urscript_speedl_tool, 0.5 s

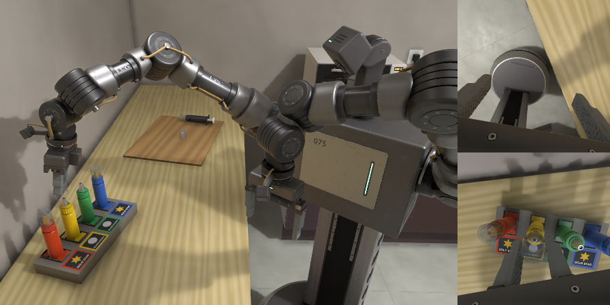R -426 535 760, -22 98 -2, -11 0 99, 29. L 104 529 622, 0 100 0, -79 0 62, 110. Base. Camera 742, 1 49 87, 100 -1 0

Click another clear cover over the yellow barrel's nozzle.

speedl(in_tool([-0.005, 0.001, 0.013, 0.00, 0.00, 0.00]), a=5) # right
rq_move(255) # right
speedl(in_tool([0.000, 0.000, 0.000, 0.00, 0.00, 0.00]), a=5) # left
rq_move(0) # left
set_base([0.000, 0.000, 0.000])
